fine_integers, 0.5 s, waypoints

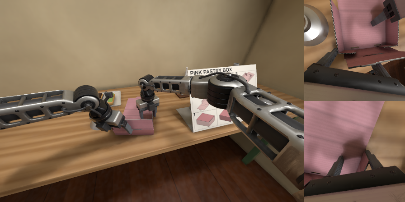R 554 -79 15, 1 -1 -100, 32 -95 2, 67. L 456 66 57, 22 -26 -94, -48 -87 12, 98. Base. Camera 125 -17 413, 82 -16 -56, -19 -98 0
55381,-7930,1519,30840,5140,130,6746,45579,6628,5659,28291,-6914,4192,9766,0,0,0

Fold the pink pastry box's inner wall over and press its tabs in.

54995,-7906,337,30674,5157,-60,6590,45859,5963,5259,27660,-8174,4160,8166,-6,1,0
